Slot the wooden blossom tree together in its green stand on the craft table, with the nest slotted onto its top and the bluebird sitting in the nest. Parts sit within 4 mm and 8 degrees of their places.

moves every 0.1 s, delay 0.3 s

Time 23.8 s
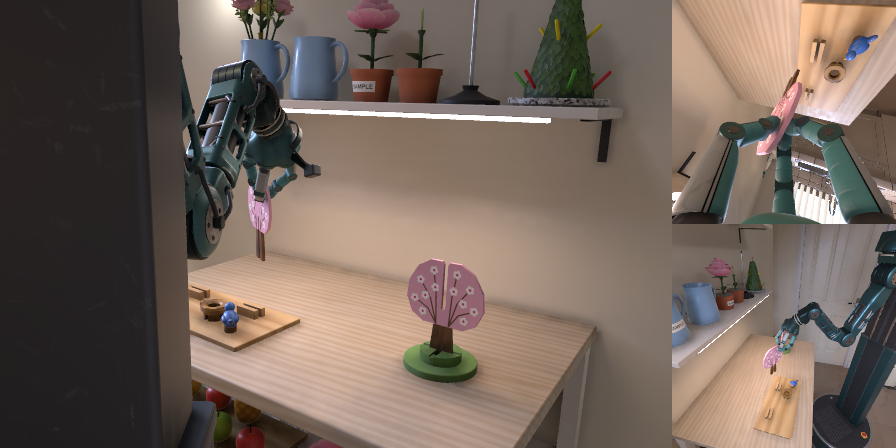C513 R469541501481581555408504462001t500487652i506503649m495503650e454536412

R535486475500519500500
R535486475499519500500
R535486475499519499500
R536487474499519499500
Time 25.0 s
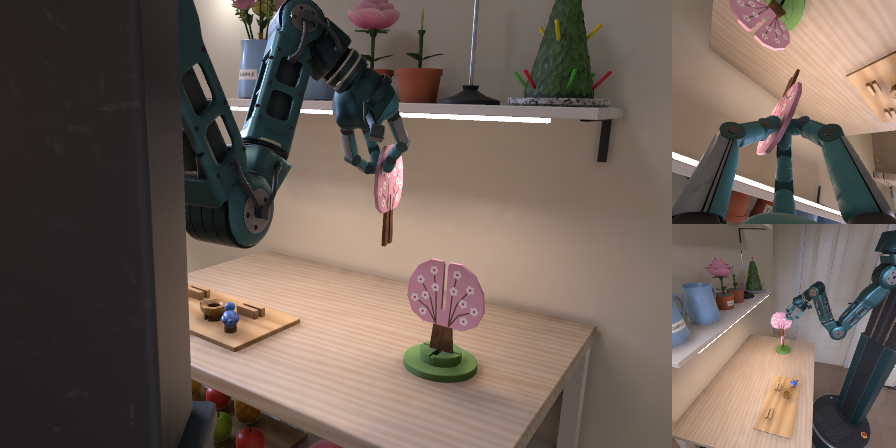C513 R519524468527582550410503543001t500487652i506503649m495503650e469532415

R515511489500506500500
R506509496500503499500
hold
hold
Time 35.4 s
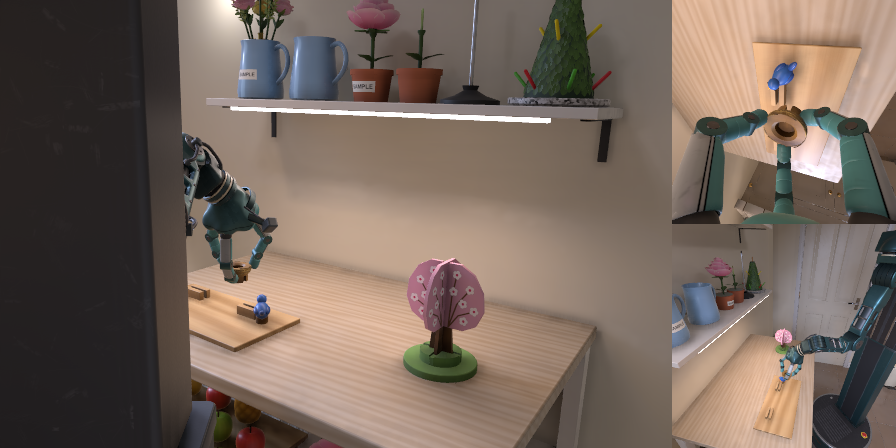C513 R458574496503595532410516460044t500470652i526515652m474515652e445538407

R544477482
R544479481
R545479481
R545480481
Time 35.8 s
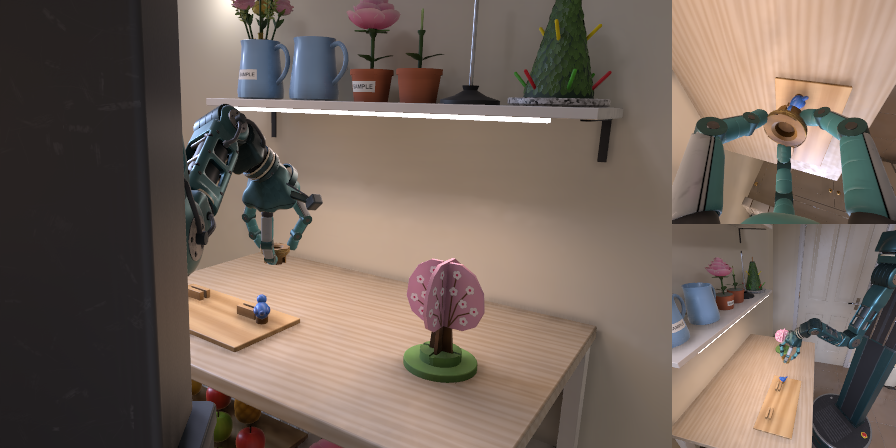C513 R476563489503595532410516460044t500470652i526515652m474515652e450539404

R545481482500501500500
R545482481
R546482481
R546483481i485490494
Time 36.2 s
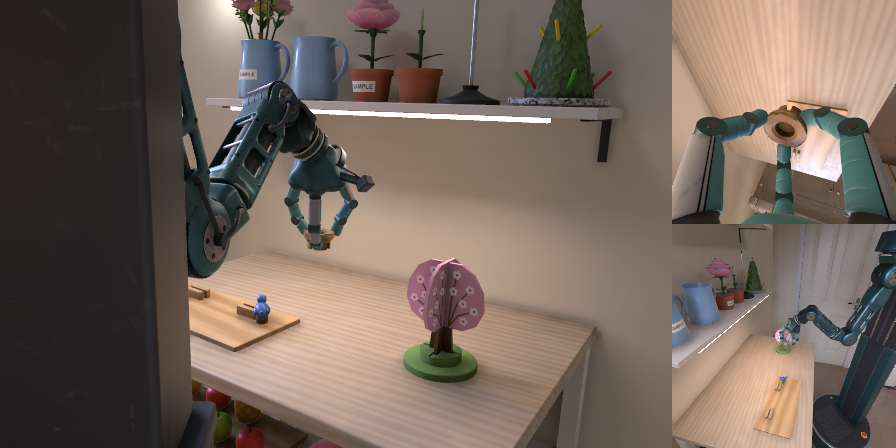C513 R499554481503595532409516461044t500470652i526515652m474515652e459538405

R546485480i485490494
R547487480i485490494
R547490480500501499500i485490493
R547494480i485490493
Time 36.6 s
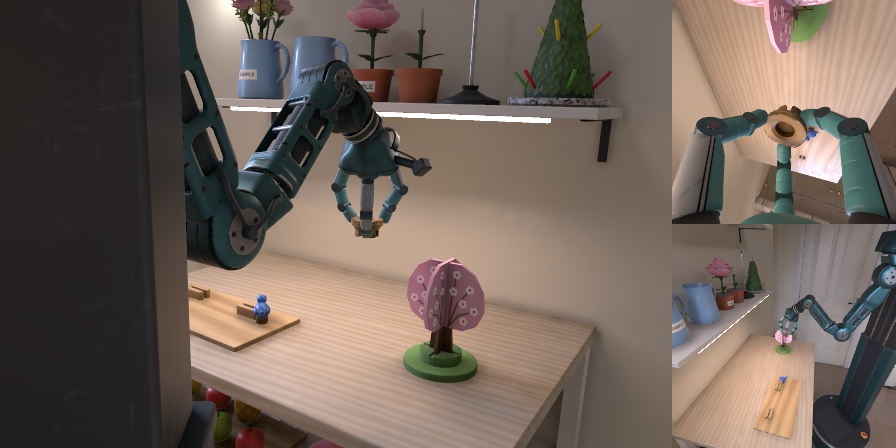C513 R516547474503595532409516461044t500470652i526515652m474515652e466536406

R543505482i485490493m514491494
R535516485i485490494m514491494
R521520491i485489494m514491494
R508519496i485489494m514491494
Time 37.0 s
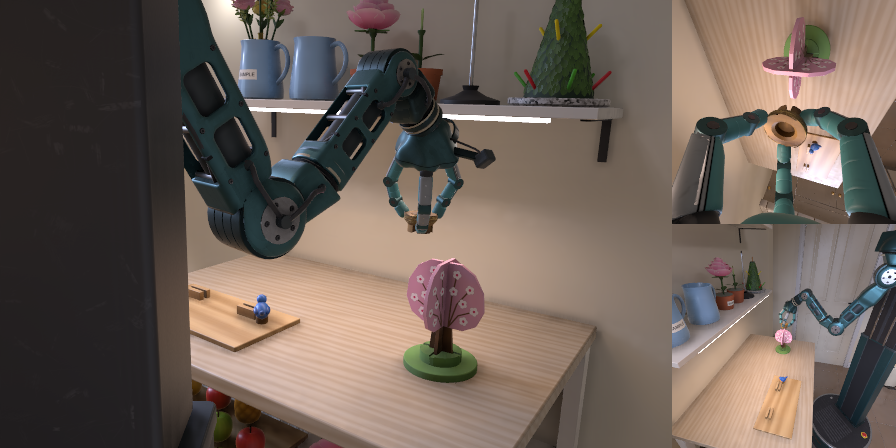C513 R537544466503595532409516461044t500470652i526515652m474515652e478533407

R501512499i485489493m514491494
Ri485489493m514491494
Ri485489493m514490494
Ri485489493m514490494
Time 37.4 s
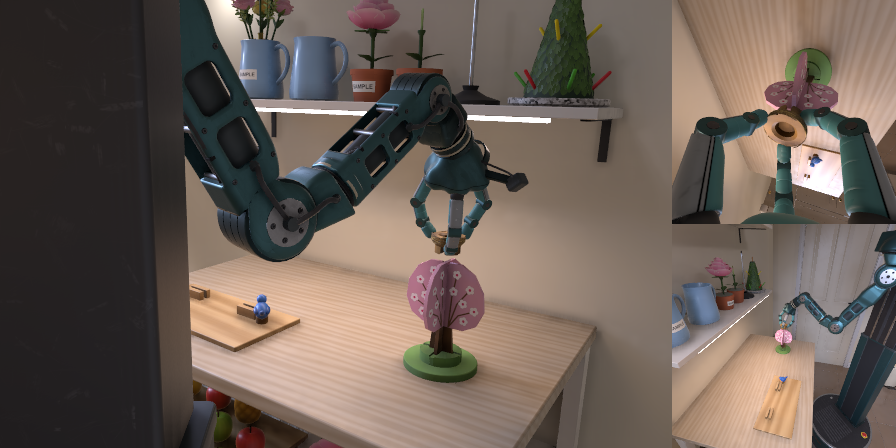C513 R545552463503595532409516461044t500470652i526515652m474515652e481532404

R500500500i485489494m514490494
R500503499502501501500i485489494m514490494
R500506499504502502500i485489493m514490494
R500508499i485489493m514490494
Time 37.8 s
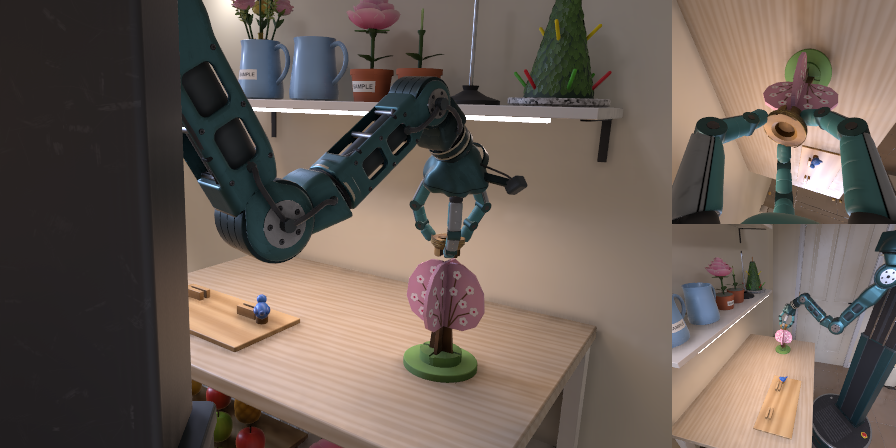C513 R545552463504595532409517462044t500470652i526515652m474515652e480533403

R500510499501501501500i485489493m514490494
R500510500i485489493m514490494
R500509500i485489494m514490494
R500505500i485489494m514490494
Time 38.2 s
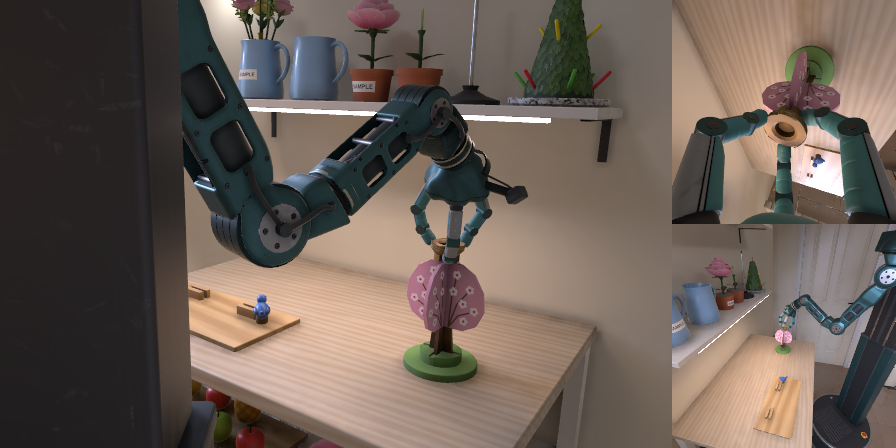C513 R545555463502593535408516464044t500470652i526515652m474515652e480533402

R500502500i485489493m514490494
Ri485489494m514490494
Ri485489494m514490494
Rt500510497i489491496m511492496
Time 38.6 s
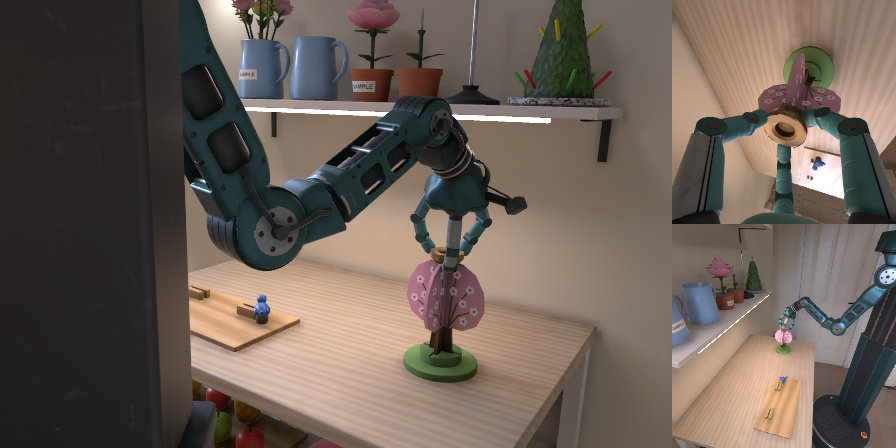C513 R545558463502593536408516464044t500470652i526515652m474515652e479534401

Rt500503499i496497499m504497499
Rt500499500i501500500m499500500
Rt500499500m499501500
Rt500498500i501501500m498501500
Rt500498500i502501500m498501500
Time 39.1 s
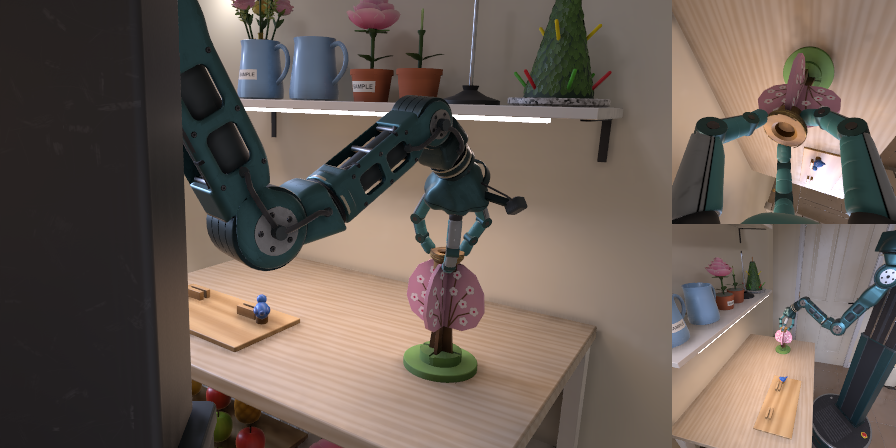C513 R545558463502593535408516464044t500470652i526515652m473515652e479534401

Rt500494500i505503500m495503500
Ri505503500
hold
hold
Rt500499500
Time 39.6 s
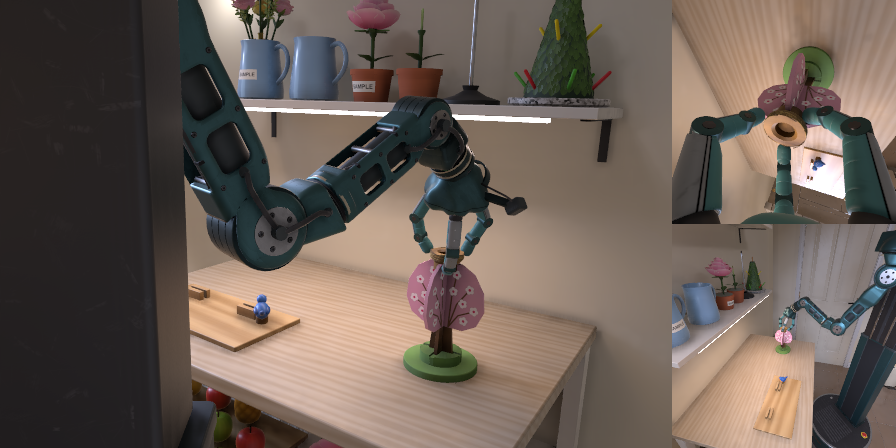C513 R545558463502593535408516464054t500464652i530518652m469518652e478534401

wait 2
R500489498
R498479496
R488475499500502500500
R475480504499504501500
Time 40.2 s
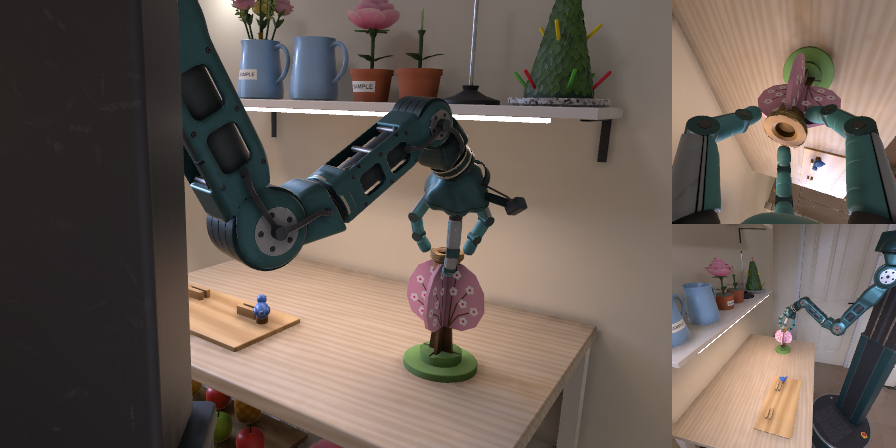C513 R545558463502594535408515464060t500461652i533519652m467519652e478534401

R463494513499507502500
R455508520499509503500
R451517522499511503500
R452520523499512503500
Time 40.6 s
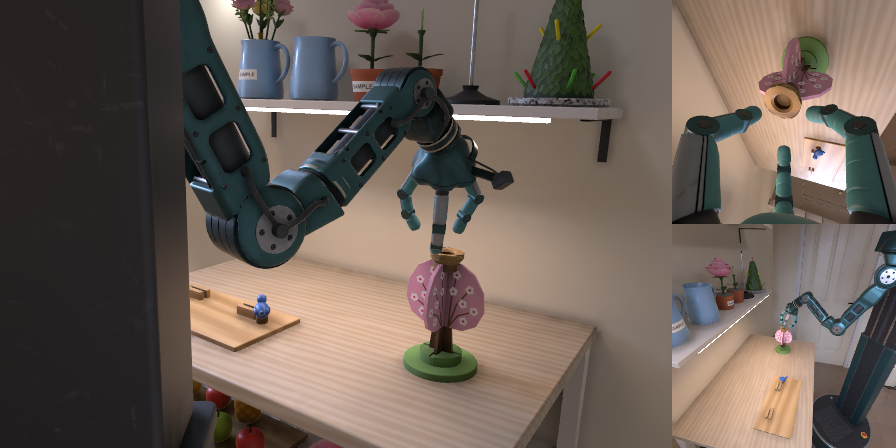C513 R538548463503594535406515468060t500461652i533519652m467519652e478534403

R453522523498513503500
R454523523498513504500
R454523522499513504500
R455523523499513503500
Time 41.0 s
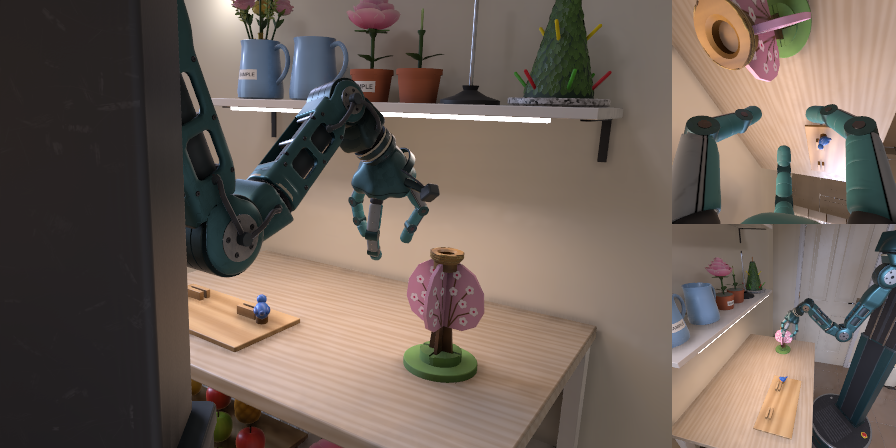C513 R515557473505594532401510487060t500461652i533519652m467519652e464538404

R455523523499513503500
R455523523499513504500
R454523523499513504500
R455523523499512503500
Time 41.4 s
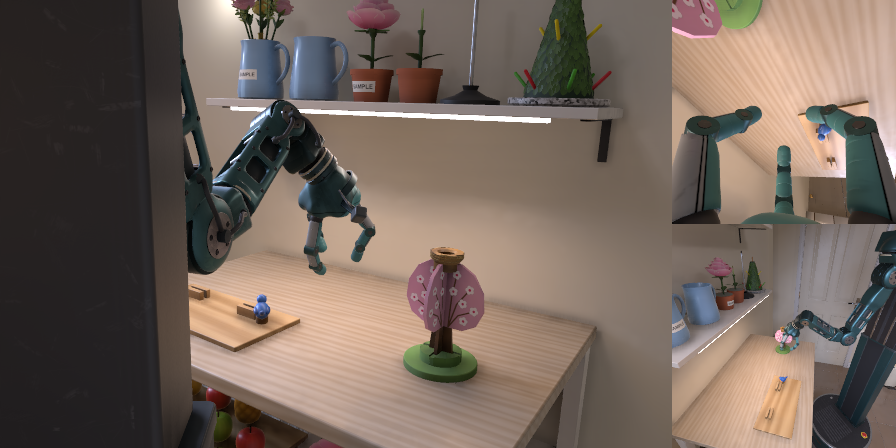C513 R497566481507595529400506504060t500461652i533519652m467519652e457538406

R456522522499510503500
R459520520499508503500
R468515516499506502500
R478510511500504502500
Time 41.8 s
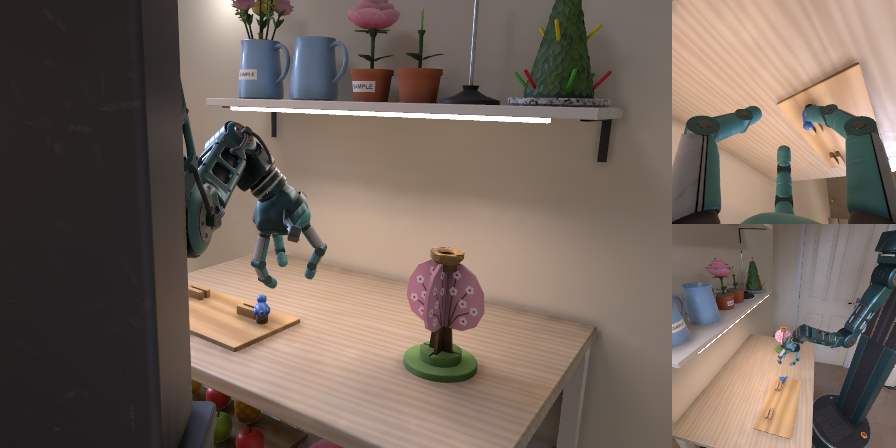C513 R477576490508596526402502522060t500461652i533519652m467519652e451536413

R489505505500502501500
hold
R500499500
hold
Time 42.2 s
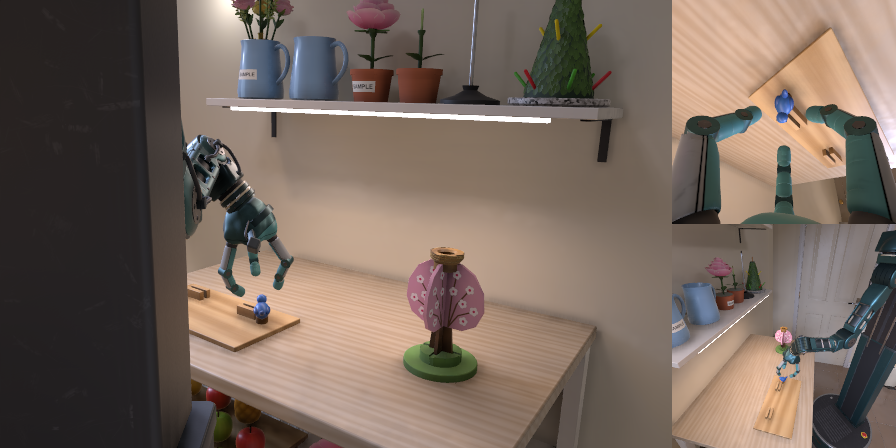C513 R465582495508597525405500530060t500461652i533519652m467519652e446532420

R500501500
R501504500500502500500
R503508501500505500500
R503512502500506500500
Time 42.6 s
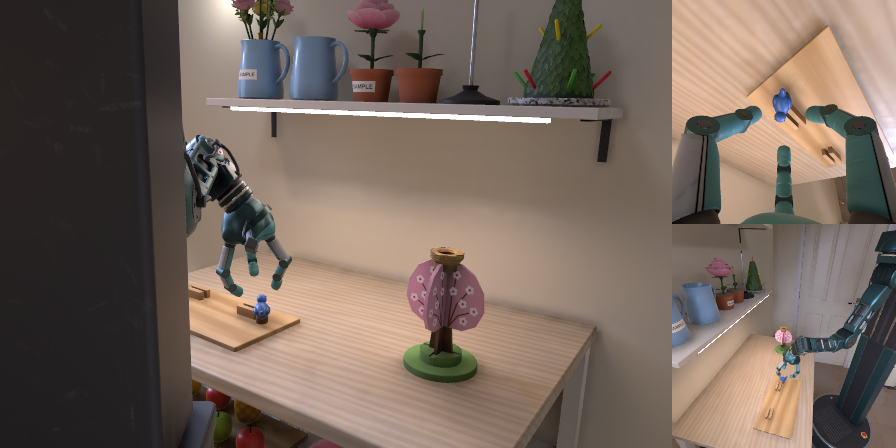C513 R464582495508597525405500530060t500461652i533519652m467519652e446532421

R503517503500505500500
R503520504
R503520505
R502517504
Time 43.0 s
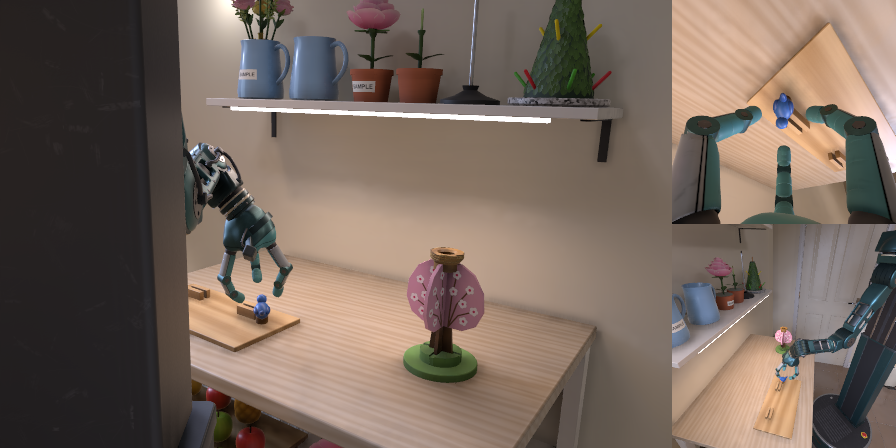C513 R465586496510597524407500536060t500461652i533519652m467519652e446531422

R501513503
R501507502
hold
R500500500
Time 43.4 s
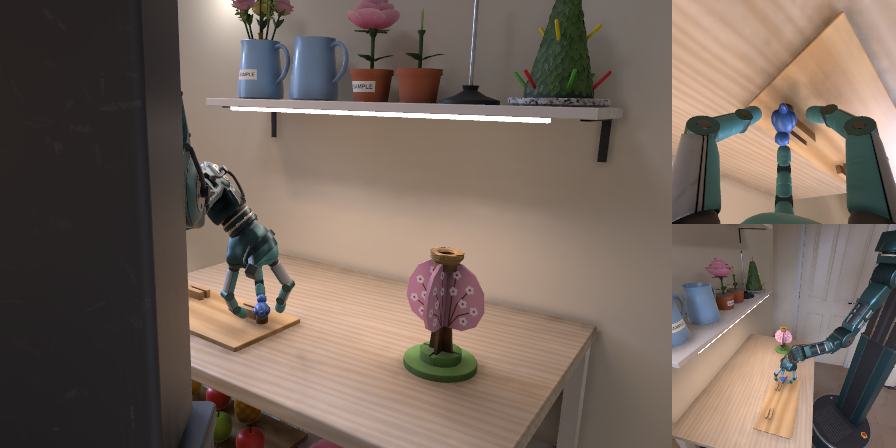C513 R466594498510597524407500537060t500461652i533519652m467519652e446530425

hold
Rt500502500i498499500m502499500
Rt500504500i496498500m504498500
Rt500504500
Rt500504500i496498500m504498500
Rt500504500i496498500m504498500
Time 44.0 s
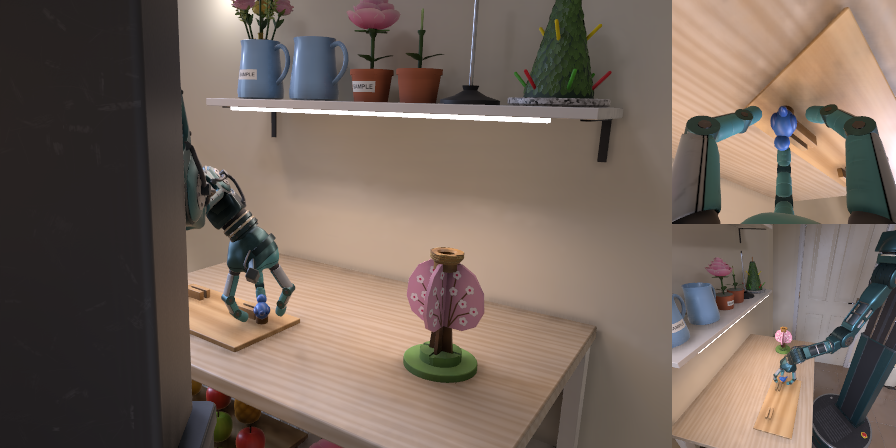C513 R466595498510597524407500537059t500462652i532519652m468519652e446529426

Rt500504500i496498500m504498500
Rt500504500i496498500m504498500
Rt500504500i496498500m504498500
Rt500504500i496498500m504498500
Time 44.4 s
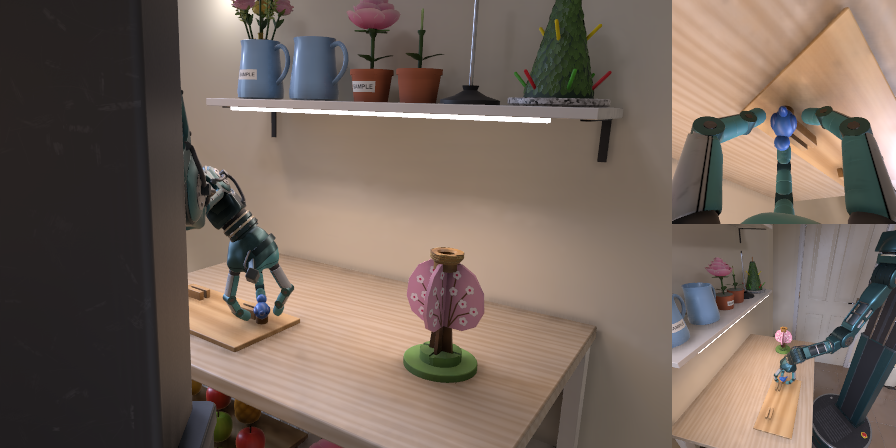C513 R466595498510597524407500537048t500467652i528516652m472516652e446529426

Rt500504500i496498500m504498500
Rt500504500i496498500m504498500
Rt500504500i496498500m504498500
Rt500504500i496498500m504498500
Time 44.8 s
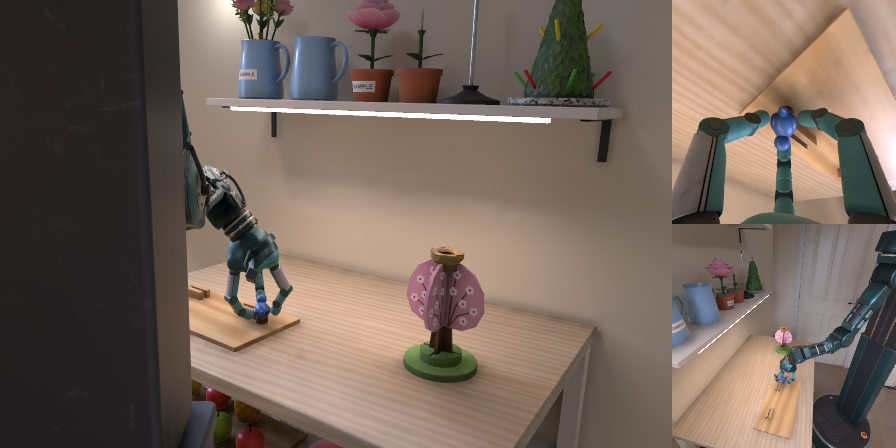C513 R466595498510597524407500537038t500472652i523514652m477514652e446529426

Rt500504500i496498500m504498500
Rt500499500i499500500m504498500
Rt500502499i496498498m503498498
Rt500507497i490494495m509495496
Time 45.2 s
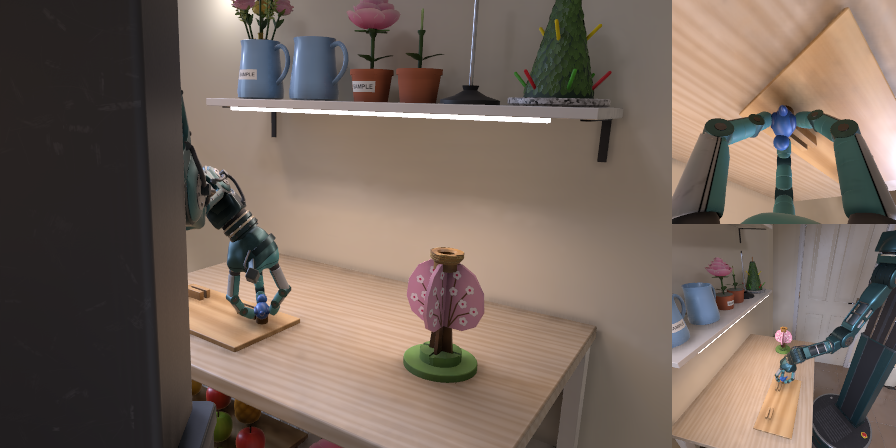C513 R466595498510597524407500537029t500476652i520512653m480511652e446529426

Rt500513495i484491492m513492493
R501498500t500510496i489493494m509495495
R502489499i490493495
R506479497m508495496
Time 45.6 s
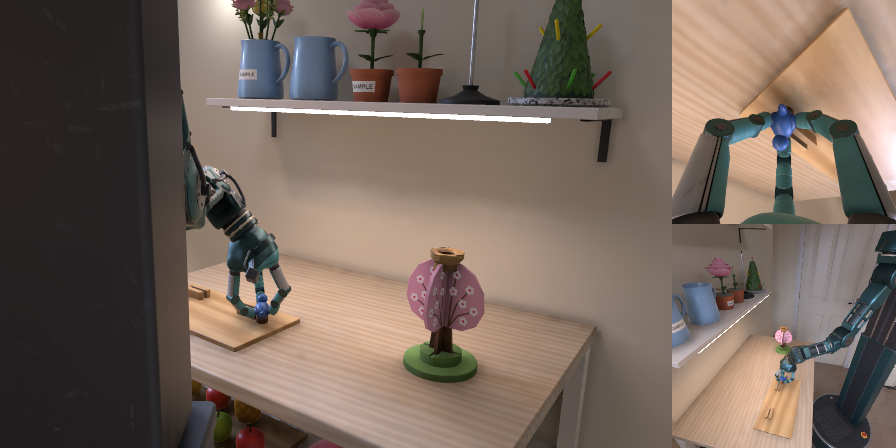C513 R466595498510597524407500537026t500477652i519511652m483510652e446529426

R517470492i490493495
R529465486500499500500i490493495
R536465482t500510496i489493495m509494496
R540467480500499500500t500511496i488492494m511493495
